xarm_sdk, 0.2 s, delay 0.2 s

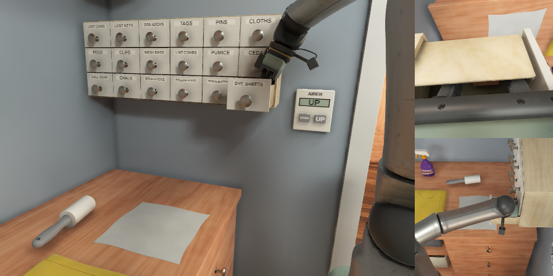R 341 -275 367, 40 0 -92, 1 100 0, 54. Camera 233 473 433, 30 -92 -23, -95 -32 3
arm.set_servo_cartesian([340.7, -275.3, 366.7, -179.9, 23.8, 179.7])
arm.set_gripper_position(417)

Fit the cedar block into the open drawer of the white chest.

arm.set_servo_cartesian([335.9, -274.6, 377.4, -179.9, 23.6, 179.7])
arm.set_gripper_position(378)
